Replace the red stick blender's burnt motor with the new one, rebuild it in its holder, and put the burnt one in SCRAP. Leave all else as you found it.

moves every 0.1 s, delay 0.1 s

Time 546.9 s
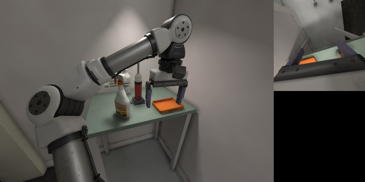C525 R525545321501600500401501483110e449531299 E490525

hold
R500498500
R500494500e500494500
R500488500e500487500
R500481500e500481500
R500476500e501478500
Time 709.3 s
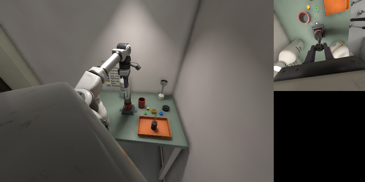C535 R483582385501600500491500400028e455549303 E546535

hold
R500501500
hold
hold
R500505500
R500509499
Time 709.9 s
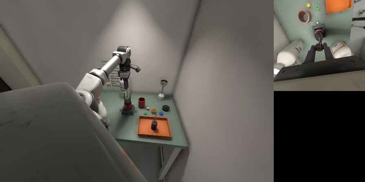C535 R482585386500600500491500400028e454551303 E546535

R500513499
R500514500
R500516500
R500522501
R500524501
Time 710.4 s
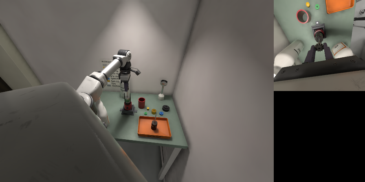C535 R483590386500600501491501400028e453553303 E546535

R500524500
R500523500
R501523500
R501524500
R500524500
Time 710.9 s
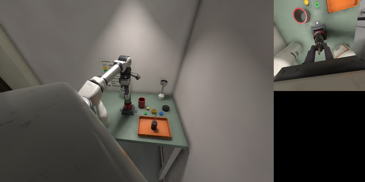C535 R482598386500600501491501400028e451557303 E546535

R500523500
R500522500
R501521500
R501519500
R500514500
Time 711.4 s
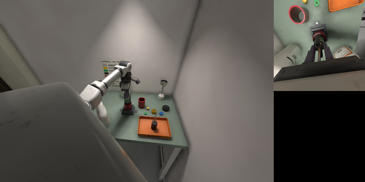C535 R483605386500600501491501400028e450561303 E546535

R500513500
hold
hold
R500514500
R500515501
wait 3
R500508500
R501503500
R501502500
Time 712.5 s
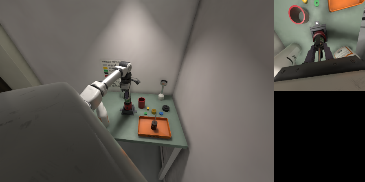C535 R483605386500600501491501400028e450561303 E546535

hold
hold
R500502500500500500519
hold
hold
hold
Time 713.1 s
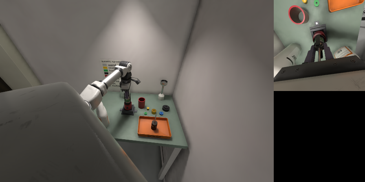C535 R483605386500600500491500400028e450560302 E546535

hold
hold
hold
hold
R500485500500500500510
R500469500
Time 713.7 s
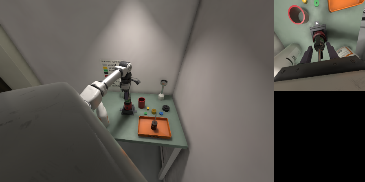C535 R483606386500600500491500400047e450561302 E546535

R501454500
R501451500
R507457500500502500500
R514471499500504500500
R528493497500506500500
